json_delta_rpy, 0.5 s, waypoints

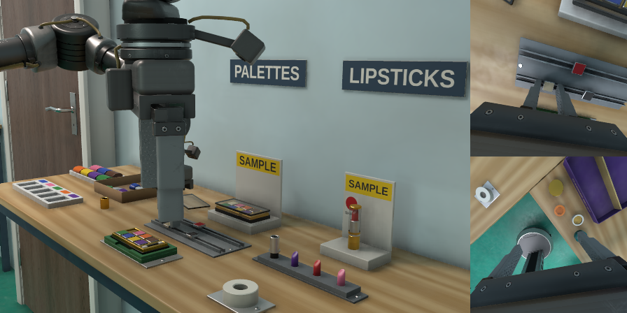R 479 -323 1083, 0 0 -100, 0 -100 0, 110. L 584 261 866, 0 0 -100, 43 -90 0, 30. Camera 409 -807 1207, 28 94 -19, 96 -29 0

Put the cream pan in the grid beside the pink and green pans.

{"right": {"position": {"x": 0.0, "y": -0.2, "z": -0.1}, "rotation": {"roll": 0.0, "pitch": 0.0, "yaw": -0.3}}, "left": {"position": {"x": 0.0, "y": -0.2, "z": 0.0}, "grip": 0.14}}
